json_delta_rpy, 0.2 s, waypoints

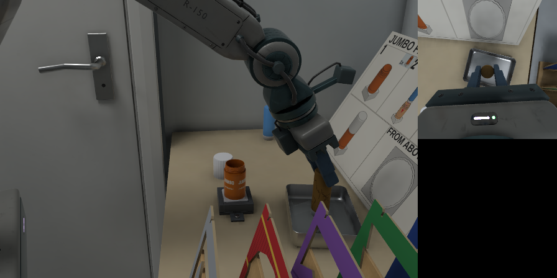R 658 -171 895, 45 -8 -89, -17 -99 0, 29. Camera 258 -633 1221, 35 84 -41, 92 -39 -2

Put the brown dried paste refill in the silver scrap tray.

{"arm": {"position": {"x": 0.1, "y": 0.0, "z": -11.1}, "grip": 0.17}}
